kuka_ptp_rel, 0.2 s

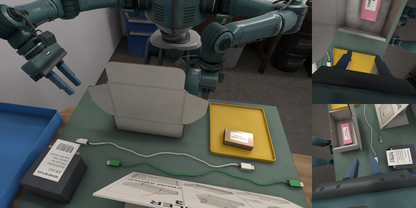R joints 101 33 -85 42 -60 94 -77, 617 -242 200, 5 54 -84, 100 0 6, 32. L joints 102 30 -94 84 -80 93 -38, 519 140 119, 1 0 -100, -100 2 -1, 68. Torso joints 293. Base. Camera 994 70 585, -66 -12 -74, -17 99 -1

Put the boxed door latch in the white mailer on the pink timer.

L: PTP_REL {A1 -0.80, A2 4.80, A3 -0.09, A4 -0.77, A5 -1.17, A6 -0.03, A7 -6.24}
